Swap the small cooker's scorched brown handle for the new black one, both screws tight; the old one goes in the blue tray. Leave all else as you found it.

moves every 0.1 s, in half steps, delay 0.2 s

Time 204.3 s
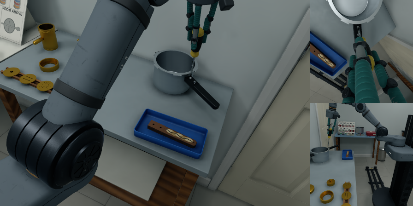C544 R543583405514598516521481596032e503524345

R498508499507542508500
R498506499511588517500
R500504500514608521500
R500504500514612521500
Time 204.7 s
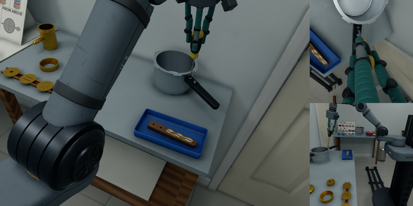C544 R543584405514598517525480595032e502523344

R500504500514612521500
R500504500514612521500
R502504501513612522500
R502504501514612521500
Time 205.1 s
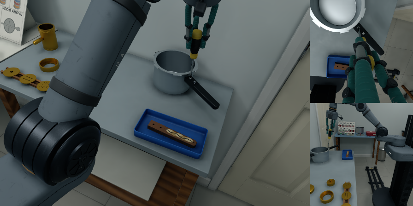C544 R543584405513598517588481543032e501523345

R500504500514614521500
R500504500514612521500
R500502500514612521500
R500502500514612521500
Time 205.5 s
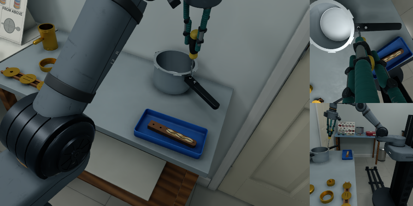C544 R543584405512598518592496461032e500523346

R500502500514614521500
R500502500514612521500
R500502500514612521500
R500502500514612521500
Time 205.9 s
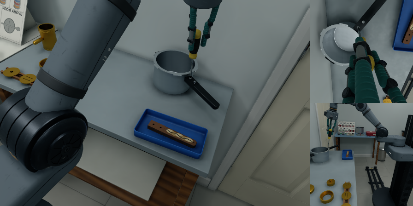C544 R543584405513597519531514406032e498522346

R500502500514612521500
R500504500514612521500
R500504500514612521500
R500502500514612521500
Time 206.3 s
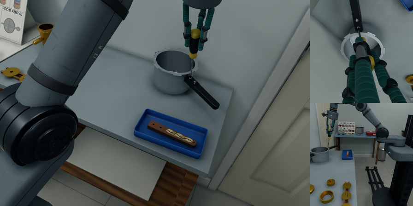C544 R543584405514597519449524417032e495522347

R500502500513612522500
R500502500513612522500
R500502500514612521500
R497502501514612521500
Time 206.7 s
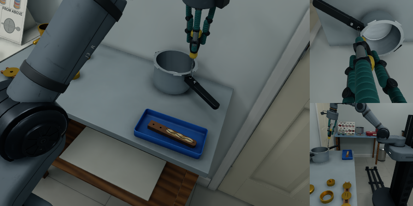C544 R543584405515597519403517485032e493524349

R499502502514612521500
R499502502514604521500
R500502500509566514500
hold
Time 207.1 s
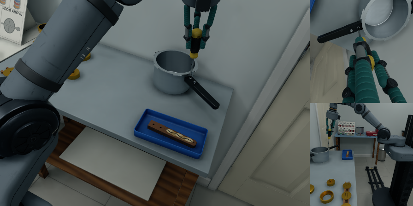C544 R543584405515597517423501564032e492527351

R499502502500504500500
hold
hold
R502496501
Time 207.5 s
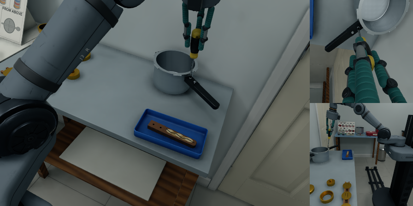C544 R543584405515597517437496578032e492528352

R504488502500492500500
R502488501495452493500
R503494499488410485500
R500498500486392479500
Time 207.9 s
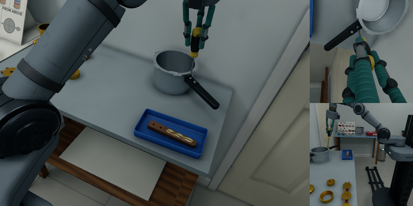C544 R543583406515597517432497573032e493528352

R499500502486390479500
R499498502486388479500
R501498498486388479500
R501498498488388480500
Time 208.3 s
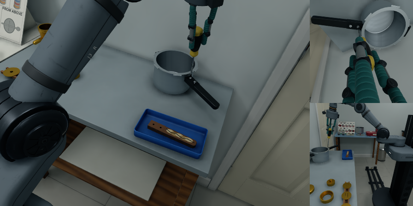C544 R543583406515597518401515503032e494525350

R498498499487388482500
R500500500485388481500
R500500500486388479500
R500500500486388479500
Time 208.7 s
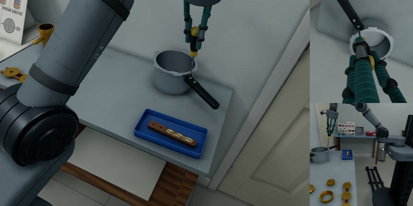C544 R543583406513597519436523427032e496523348

R498498499486390479500
R500500500486390479500
R500500500485388481500
R500500500485388481500
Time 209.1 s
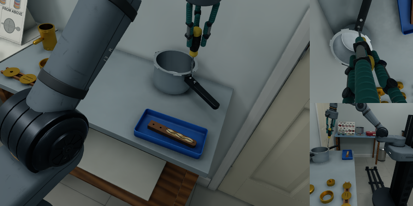C544 R543583406513597519514517403032e498522346

R500500500486386479500
R500500500486388479500
R498500499484388478500
R500500500483388480500
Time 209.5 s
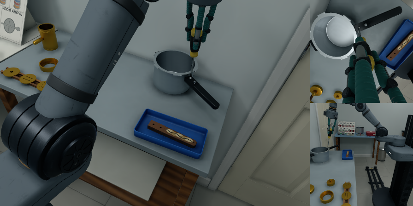C544 R544583406512598518584500446032e501523345

R500500500485388481500
R500500500485388481500
R501498498486388479500
R498500499486388479500
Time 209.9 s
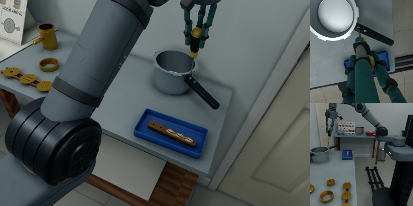C544 R543583406512598517595484526032e503525346

R500500500486388479500
R500500500484388478500
R501500498486396479500
R498506499490434488500
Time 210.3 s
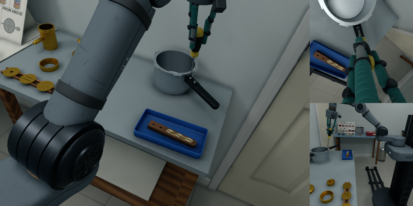C544 R543583406513598516541480589032e503525345

R498510499499484497500
R500508500507542508500
R499504497512584515500
R500504500512604520500
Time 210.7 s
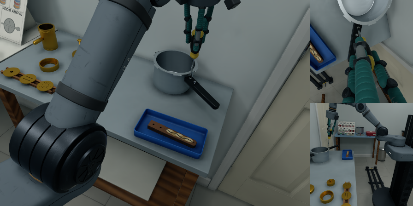C544 R543584405514598517507482598032e503524344

R500504500512608520500
R500504500514608521500
R500504500514608521500
R502502501514610521500
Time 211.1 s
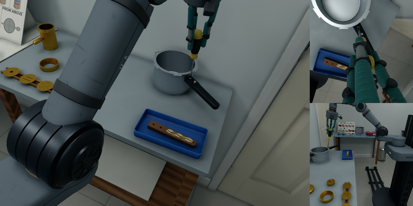C544 R543584405513598517575479563032e502524345

R502502501514610521500
R500504500514608521500
R500504500514608521500
R500502500512610520500
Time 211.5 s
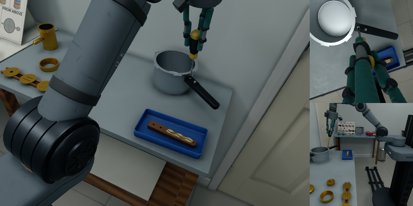C544 R543584405512598518599490486032e501523345

R499502502512608520500
R500502500512608520500
R500502500514608521500
R500502500514610521500
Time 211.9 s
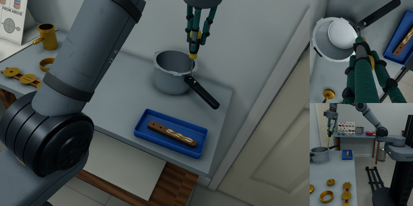C544 R543584406512598518558508419032e500522345

R500502500512610520500
R500502500512608520500
R500502500512608520500
R501504498514608521500
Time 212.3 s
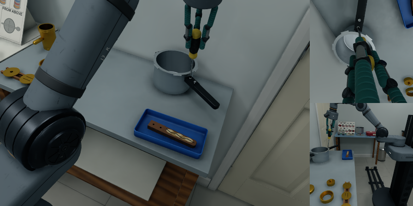C544 R543584406513597519479521405032e497522346

R500504500513602518500
R498502499507564513500
hold
R500502500
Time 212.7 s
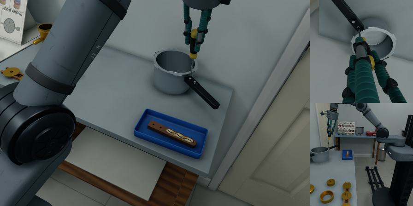C544 R543584405514597520422523442032e495522347

hold
R500502500499506502500
R499504502504532506500
R499504502506556510500
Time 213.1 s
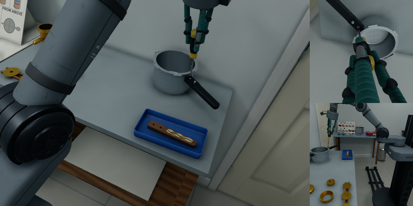C544 R543584405514597519416522451032e495523348

R499504502504542509500
hold
hold
R500504500505532507500
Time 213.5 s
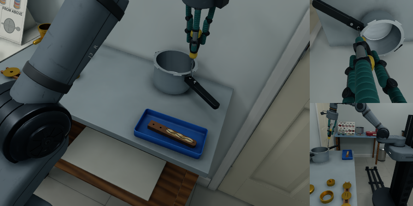C544 R543584406515597518404519477032e494524349

R500504500508560511500
R499504502504546509500
hold
hold
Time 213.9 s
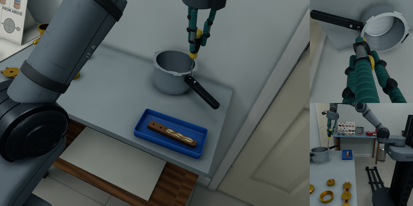C544 R543584405515597518401515504032e493524349

hold
R502504501505532507500
R502504501508558511500
R499504502506544510500
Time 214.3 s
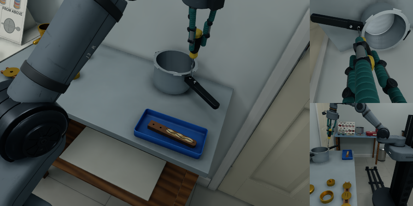C544 R543584405515597518401513509032e493524350

R499504502503516504500
hold
hold
R501502503504532506500
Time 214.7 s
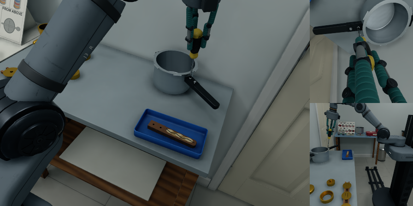C544 R543584405515597518407508535032e493525350

R501502503507558513500
R501502503506544510500
R499504502503518504500
hold
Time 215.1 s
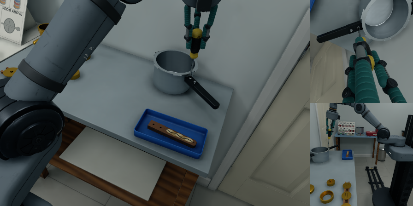C544 R544584405515597517418502558032e493526351

hold
R503500504498488499500
R503498504496480498500
R504492502
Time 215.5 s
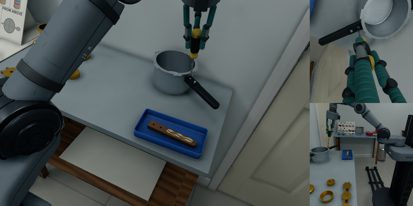C544 R543584406515597517420502560032e493526351

R502488501501488498500
R500490500496454491500
R500496500490416484500
R500500500488398480500
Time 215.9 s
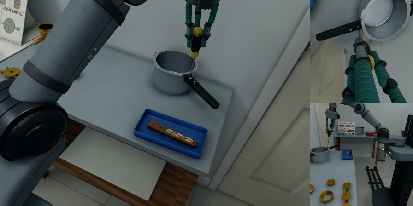C544 R544583406514597517412504548032e495527351

R500500500488394480500
R500498500487394482500
R500498500485392481500
R502500501486392479500
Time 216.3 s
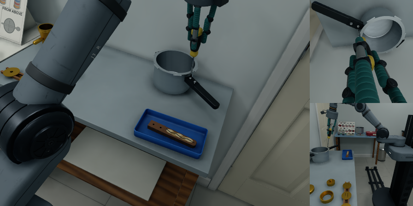C544 R543583406514597519405519475032e495524349

R500500500488394480500
R498498499487394482500
R501498498485394481500
R500500500485392481500
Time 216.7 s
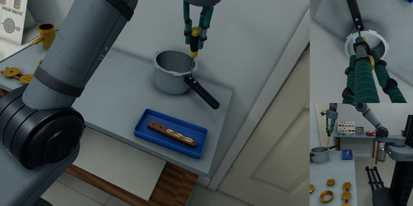C544 R544583406514597519456523413032e497522347

R500500500487392482500
R500500500487394482500
R500500500487394482500
R498500499485392481500
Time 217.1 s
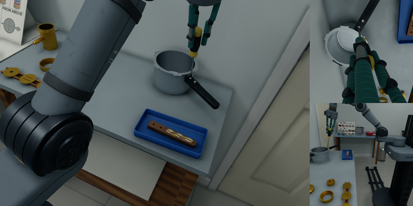C544 R544583406512597519535513407032e500523346

R500500500486394479500
R500500500486394479500
R499500497485392481500
R500500500485392481500
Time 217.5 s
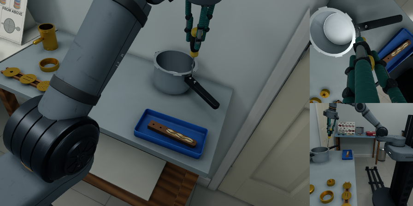C544 R544583406512598518591495460032e502524346

R502500501487394482500
R500500500485394481500
R501500498486392479500
R498498499486392479500
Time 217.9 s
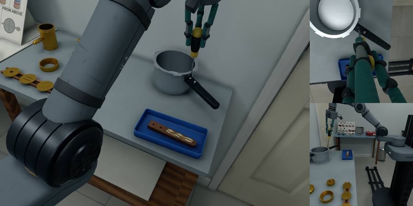C544 R544583406512598517591482538032e503525346

R498498499485394481500
R500500500485394481500
R500502500487400482500
R500506500492436489500
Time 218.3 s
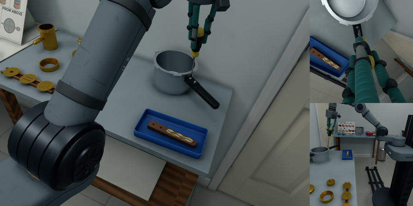C544 R544583406514598516532480593032e503525346

R499508497499482497500
R498510499504532505500
R498504499510570512500
R500504500511584517500
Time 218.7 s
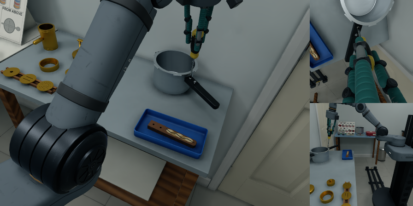C544 R544584406514598516499484599032e503525344

R502504501511586517500
R501504503511586517500e503506504
R501504503511582514500
R499502502506550510500
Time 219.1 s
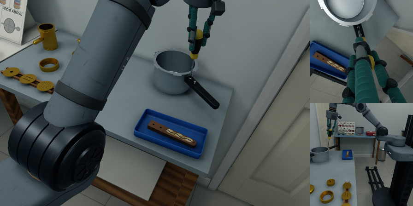C544 R543584405513598517558479579032e503524344

R502502501503518504500
hold
hold
R500502500504532506500
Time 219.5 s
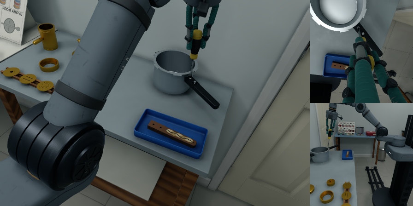C544 R543584406513598516580480557032e503524345

R499502502508558511500
R500502500505544507500
hold
hold
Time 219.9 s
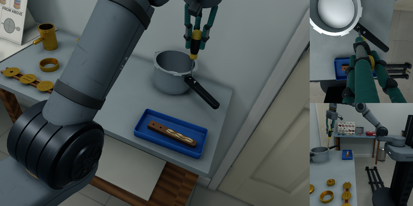C544 R543584405513598517593482533032e503524345

R502502501500500500500
R500502500502506501500
R500502500504532506500
R501502503506556510500
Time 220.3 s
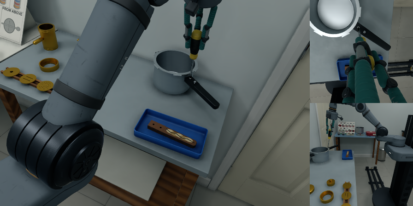C544 R543584405513598517594483530032e503524345

R501502503505542507500
R500502500503516504500
hold
hold
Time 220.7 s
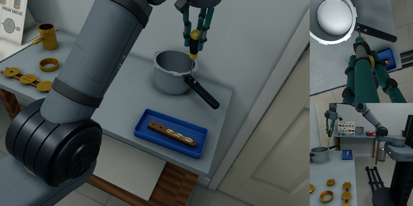C544 R543584406513598517599487502032e502524345

R500502500504532506500
R500502500508558511500
R500502500505544507500
R499502502501516503500
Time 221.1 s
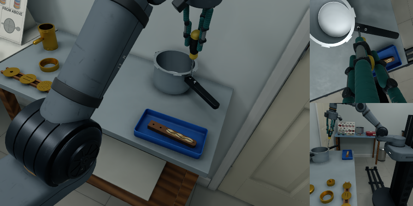C544 R543584405512598517599490486032e502524345

hold
hold
R502502501504532506500
R502502501508558511500
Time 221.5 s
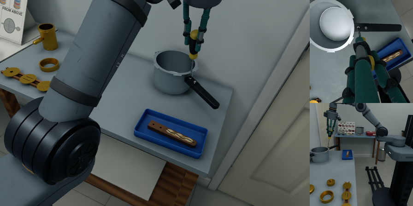C544 R543584406512598517596493473032e502523345

R500502500505544507500
hold
hold
hold
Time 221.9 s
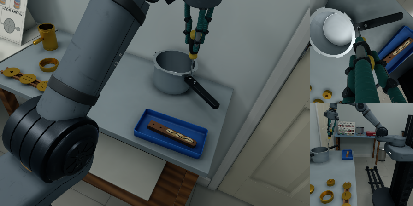C544 R543584406513598518585499447032e501523345

R502502501504532506500
R502502501508560511500
R500502500507546508500
hold
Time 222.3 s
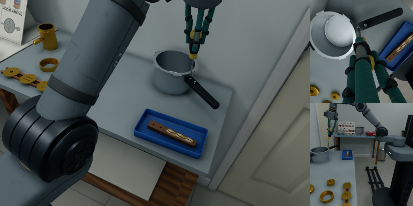C544 R543584406512598518575503434032e501523345

hold
hold
R502502501504532506500e507504499
R502502501508558511500
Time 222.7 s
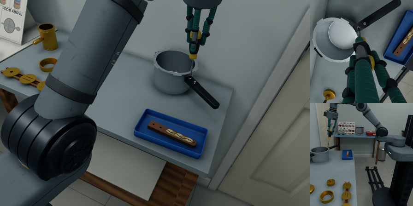C544 R543584405512597518566506425032e500522345

R502502501506544510500
hold
hold
hold
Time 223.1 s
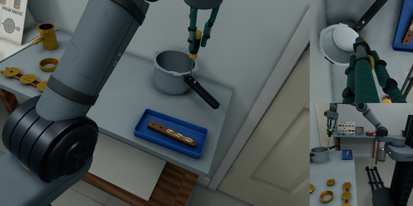C544 R544584405512597519541512410032e501522344

R499502502504532505500
R499502502508560511500
R500502500505544507500
R500502500501516503500
